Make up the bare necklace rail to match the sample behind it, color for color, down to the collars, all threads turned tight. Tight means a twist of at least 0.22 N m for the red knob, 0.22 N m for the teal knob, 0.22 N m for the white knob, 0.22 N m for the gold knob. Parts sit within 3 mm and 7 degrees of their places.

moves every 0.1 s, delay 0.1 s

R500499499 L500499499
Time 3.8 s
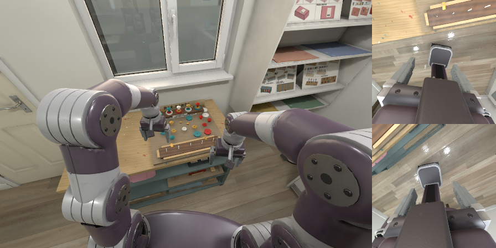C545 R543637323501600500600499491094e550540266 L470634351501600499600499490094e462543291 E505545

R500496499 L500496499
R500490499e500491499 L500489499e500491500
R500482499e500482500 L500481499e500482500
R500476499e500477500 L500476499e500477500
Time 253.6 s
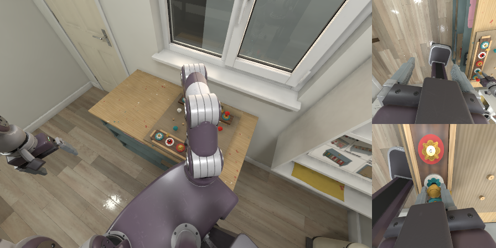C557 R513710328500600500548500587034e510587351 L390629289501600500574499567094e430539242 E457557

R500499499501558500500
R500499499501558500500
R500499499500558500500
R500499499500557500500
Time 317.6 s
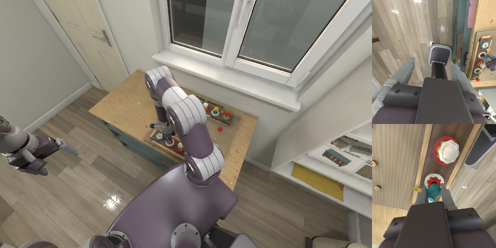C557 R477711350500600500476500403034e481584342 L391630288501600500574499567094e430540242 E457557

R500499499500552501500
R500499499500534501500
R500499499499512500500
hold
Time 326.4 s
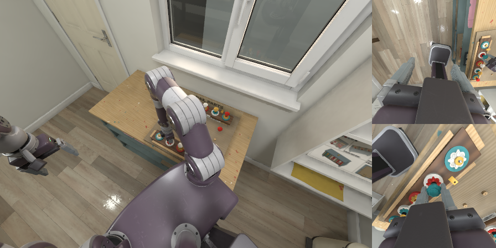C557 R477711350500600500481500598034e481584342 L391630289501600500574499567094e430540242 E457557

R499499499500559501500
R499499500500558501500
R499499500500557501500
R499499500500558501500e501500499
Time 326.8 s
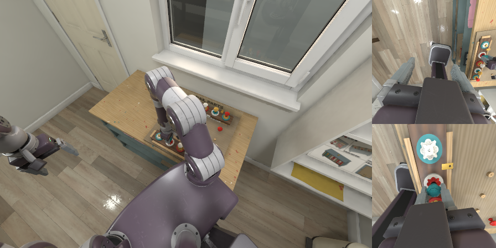C557 R477711350500600500560500580034e481584342 L391630289501600500574499567094e430540242 E457557

R499499500500559501500
R499499501501559501500
R499499501500559501500
R499499501500558501500
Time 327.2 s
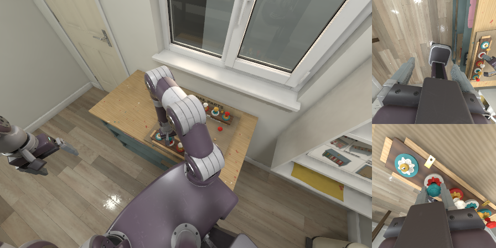C557 R477711350500600500598500519034e481584342 L391630289501600500574499567094e430540242 E457557

R499499501500558501500
R500499501500557501500
R500499501500558501500
R500499501500558501500
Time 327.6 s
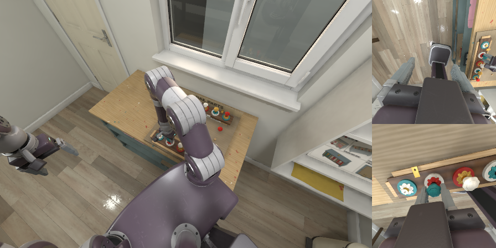C557 R477711350500600500573500432034e481584342 L391630288501600500574499567094e430540242 E457557

R500499501500558501500
R500499500500557501500
R500499500500558500500
R501499500500557500500
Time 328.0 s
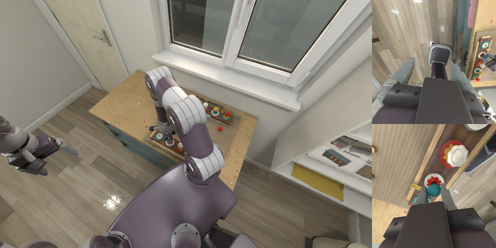C557 R477711350500600500497500400034e481584342 L391630288501600500574499567094e430540242 E457557

R500499499500557500500
R500499499500554501500
R500499499500534501500
R500499498499512500500
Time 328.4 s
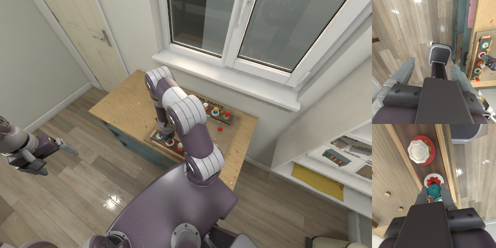C557 R477711350500600501433501426034e482584341 L391630288501600500574499567094e430540242 E457557

hold
hold
R500499499500499501500
hold
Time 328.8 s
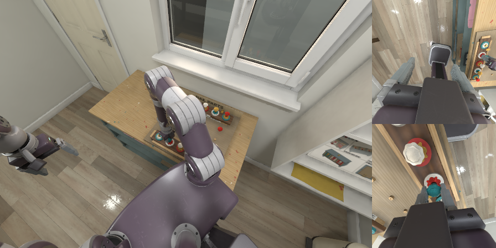C557 R477711350501600500431501427034e481584342 L391630288501600500574499567094e430540241 E457557

hold
R500499498500476500510
R500499498500453500509
R501499498500443500500
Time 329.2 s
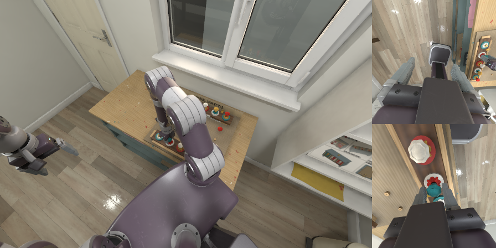C557 R477711350500600500449501414043e481584342 L391630288501600500574499567094e430540242 E457557

R501500499500443500500
R501500499501443500500
R501499499501442500500
R501499499501443500500
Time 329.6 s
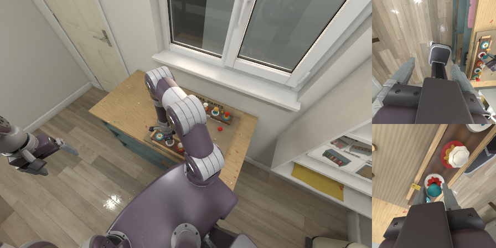C557 R477711350500600501540501409043e482584341 L391630288501600500574499567094e430540242 E457557

R501499499500443500500
R501499499500444499500
R501499499500444499500
R501500499501444500500
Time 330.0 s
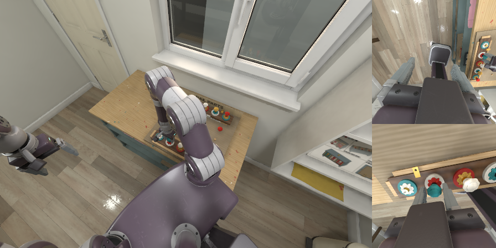C557 R477711350500600500595500468043e481584342 L391630288501600500574499567094e430540242 E457557

R501500499501443500500
R502499499500443499500e498500504 Le500501500
R502499499500443499500e494499510 Le500501500
R501500499500443500500
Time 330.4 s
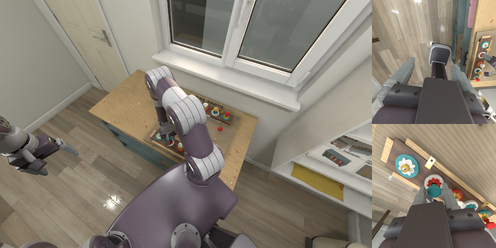C557 R477711350500600500587500550043e481584343 L391630288501600500574499567094e430540242 E457557

R500500499500444500500
R500499500501444500500
R501498500501444500500
R501498499501443499500
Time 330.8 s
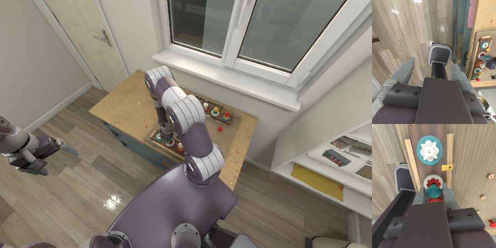C557 R477711350499600500522500598043e481584342 L391630288501600500574499567094e430540242 E457557

R501499499500443499500
R500499500500444499500
R500500500500443499500
R500499500501443500500
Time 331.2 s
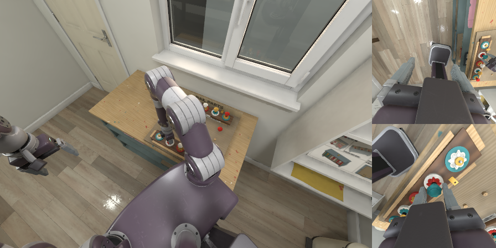C557 R477711350500600500443500582043e481585342 L391630288501600500574499567094e430540242 E457557

R501499500501450500487
R501499499500489500500
R501499499500532500500
R500499498500554501500
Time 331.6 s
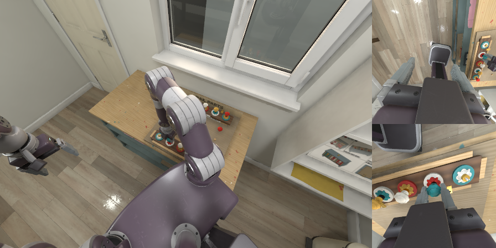C557 R477711350500600500428500569034e481585342 L391630288501600500574499567094e430540242 E457557

R500499499500558501500
R500499499500558501495
R499499499500558500500
R499499499500557501500
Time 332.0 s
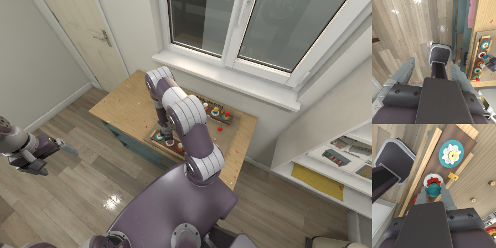C557 R477711350500600500503500600034e481585342 L391630288501600500574499567094e430540242 E457557

R499499500500558501500
R498499500500558501500
R498499500500558501500
R498499501501557501500
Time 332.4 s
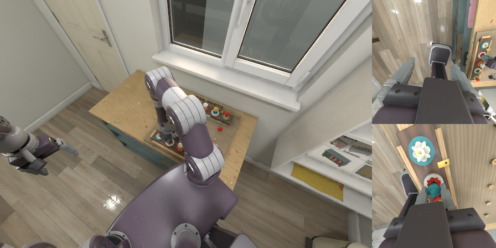C557 R477711350500600499576500565034e481585342 L390630289501600500574499567094e429540242 E457557

R499499501501558501500
R499499501500559501500
R499499501500557501500
R499499501500557501500
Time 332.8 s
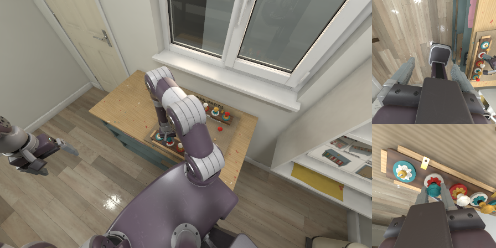C557 R477711350500600500599500487034e481585342 L391630289501600500574499567094e430540242 E457557

R499499502500558501500
R500499502500558501500
R500499501500557501500
R500499501500558501500
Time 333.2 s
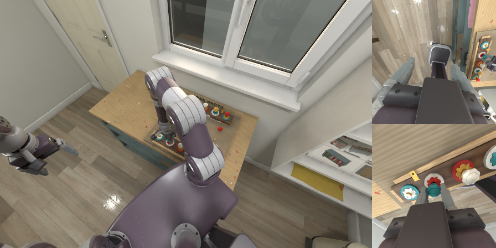C557 R477711350500600500557500418034e482585342 L391630288501600500574499567094e430540242 E457557

R500499501500558500500
R500499501500557500500
R500499501500557500500
R500499500500558501500
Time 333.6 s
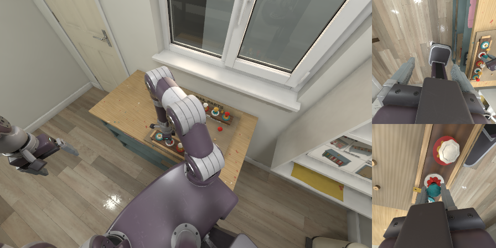C557 R477711350500600500478500402034e481585342 L391630288501600500574499567094e430540242 E457557

R500499500500555501500
R500500500500535500500
R501500499500514500500
hold
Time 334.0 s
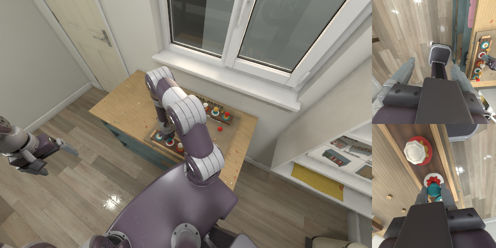C557 R477712350500600501432500426034e482585342 L391630288501600500574499567094e430540242 E457557

hold
R501499498500477500510
R501499498500454499509
R501500499501443499500
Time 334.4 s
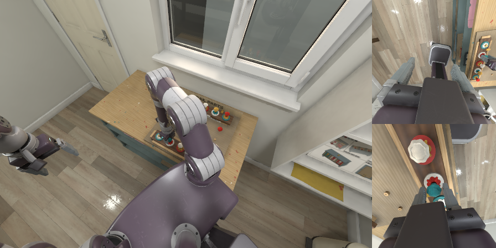C557 R477711350500600500458500409043e482585342 L391630288501600500574499567094e430540242 E457557

R501500499501442500500
R501499499501443500500
R501499499501443499500
R501499499500444499500
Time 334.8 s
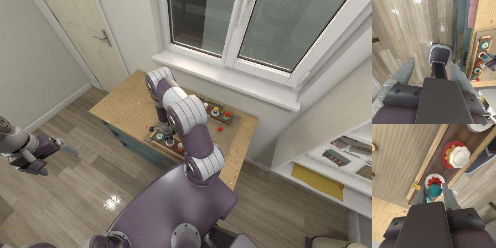C557 R477712350500600501540501408043e482585341 L391630288501600500574499567094e430540242 E457557

R501499498500443499500
R501500499500444500500
R501500499501443500500
R501499499501444500500
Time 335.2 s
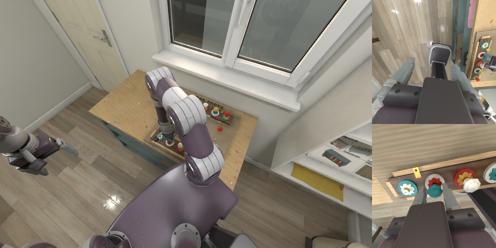C557 R477712350499600501595501468043e482585341 L391630288501600500574499567094e430540242 E457557

R501499499500450499487
R501499499500489500500
R500500499500531500500
R499500499500554500500
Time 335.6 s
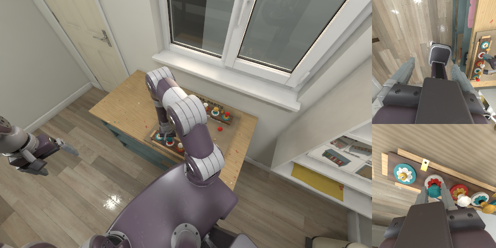C557 R477712350500600501599501489035e482585341 L391630288501600500574499567094e430540242 E457557

R499500499499560501500
R499499499499560501500
R499499499500556501504
R499499500500537500500
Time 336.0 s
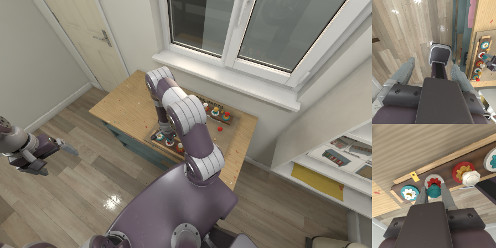C557 R477712350500600500559500419035e482585342 L391630288501600500574499567094e430540242 E457557

hold
hold
R499499500501502501500
hold
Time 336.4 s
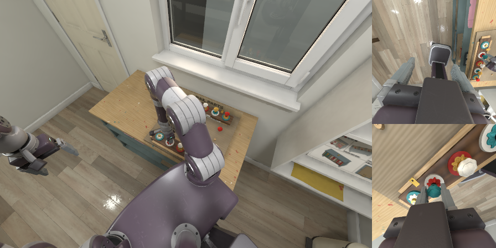C557 R477712350500600500549500413034e481585342 L391630288501600500574499567094e430540242 E457557

hold
hold
R499499500500523500500
R499499500500542500500
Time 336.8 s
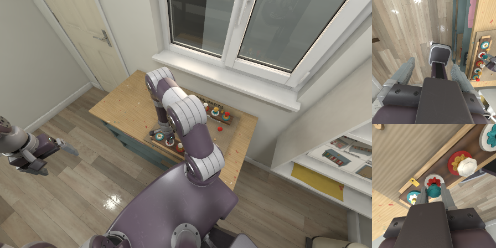C557 R477712350500600500540500408035e481585342 L391630288501600500574499567094e430540242 E457557

R499499501500534500500
hold
hold
R500499500501502501500
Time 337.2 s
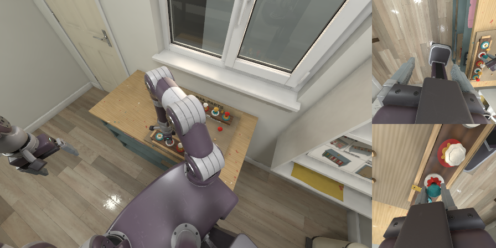C557 R477712350500600500512500401034e481585342 L391630288501600500574499567094e430540242 E457557

R500499500501502501504
hold
hold
R501499500500500500512
hold
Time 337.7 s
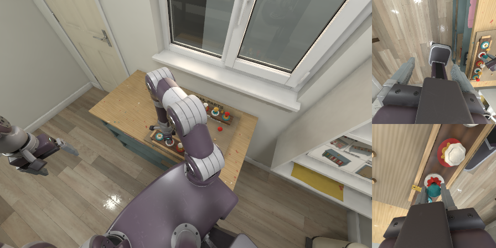C557 R477712350499600500511500401034e482585341 L391630288501600500574499567094e430540242 E457557

hold
hold
R500499499500497500500
R500499499501477500500
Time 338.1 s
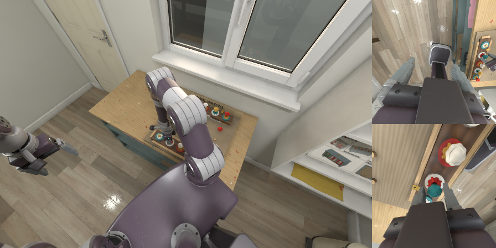C557 R477712350499600500511500401046e482585341 L391630288501600500574499567094e430540242 E457557

R501499499501456499500
R501499499501445499500
R501498499500447499500
R501486499500465500500
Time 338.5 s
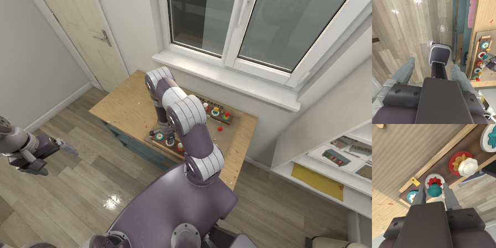C557 R477712350500600501559501419046e482585342 L391630288501600500574499567094e430540242 E457557

R506475499
R524476505500498500500
R543484511500499500500
R555492515500499500500
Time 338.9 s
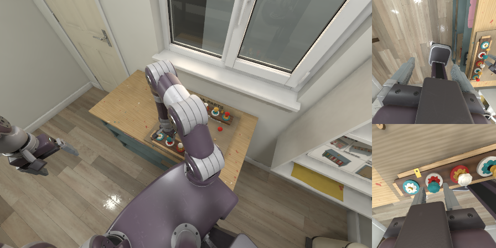C557 R480704351499600501582501442046e486577342 L391630288501600500574499567094e430540242 E457557

R559498515
R560501515500500499500
R558501515500499499500
R558501513500499499500
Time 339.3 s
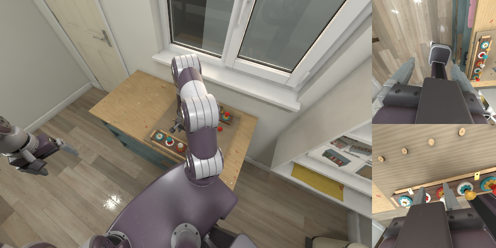C557 R506702359499600500583501445046e510575348 L391630288501600500574499567094e429540242 E457557

R558501513501499499500e547501517 Le500501500
R559501513501499499500e547502514 Le500501500
R558502512501499499500
R559502513
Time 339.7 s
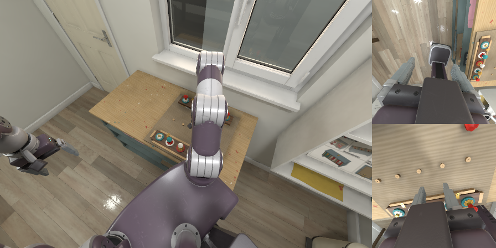C557 R530703366498600500585501448046e530577352 L391631288501600500574499567094e430541242 E457557

R558501513500499499500
R558500514
R555502514500499499500
R544514512
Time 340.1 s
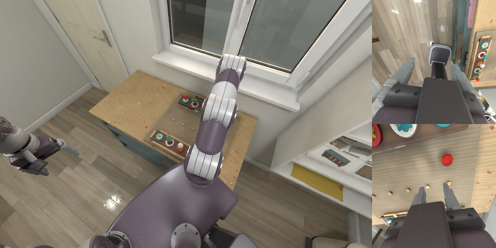C557 R553703372498600500586502450046e546581350 L390631288501600500574499567094e429541242 E457557

R531526508501499499500
R516527503
R506521501
R500511499500501499500
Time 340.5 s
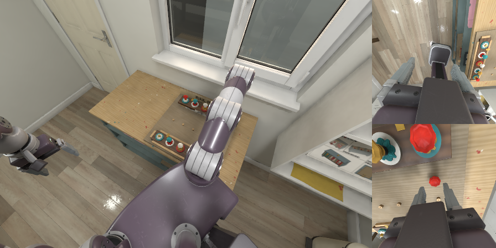C557 R564713375499600500588501452046e552592351 L390631288501600500574499567094e429541241 E457557

hold
hold
R500499499
hold
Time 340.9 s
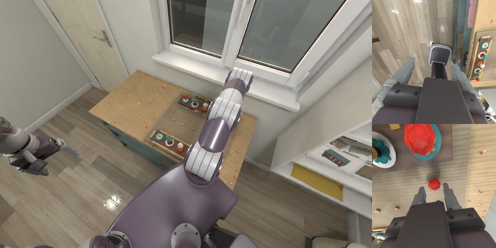C557 R564715375499600500587501451046e552593352 L390631288501600500574499567094e429541242 E457557

hold
hold
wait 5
R500509499
R500518499
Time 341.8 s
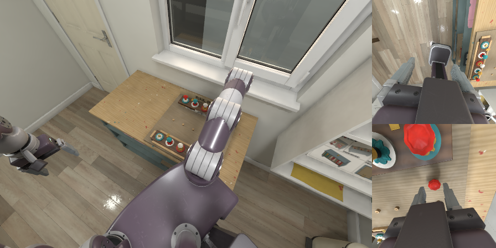C557 R564716375499600500587501451046e552594352 L390631288501600500574499567094e429541242 E457557

R500519499
R501514499
R500508499
hold
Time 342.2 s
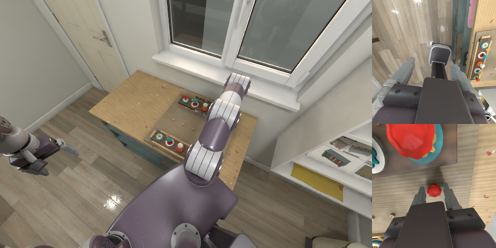C557 R564723375499600500587501451046e552600353 L390631288501600500574500567094e429541241 E457557

hold
hold
R500499499500500500482
hold
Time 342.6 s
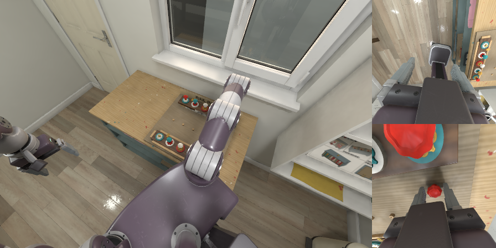C557 R564723375499600500587501451035e553600353 L390631288501600500574499567094e429541242 E457557

hold
hold
R500496499501500500492
R497486499
R490474498
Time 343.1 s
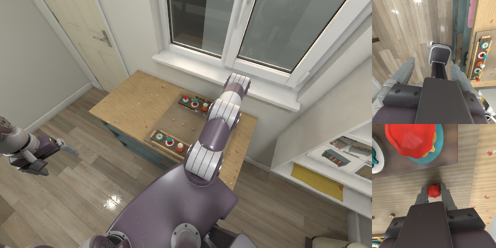C557 R564721375499600501587501451034e552598353 L390631288501600500574500567094e429541241 E457557

R475468497
R460469497
R448476496499500500500
R442485496
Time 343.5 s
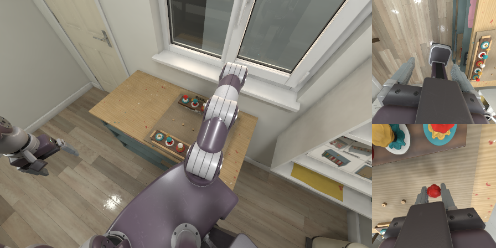C557 R549709375500600501587500451034e541585354 L390631288501600500574500567094e429541242 E457557

R441493496
R441497496
R441498496
R440498495
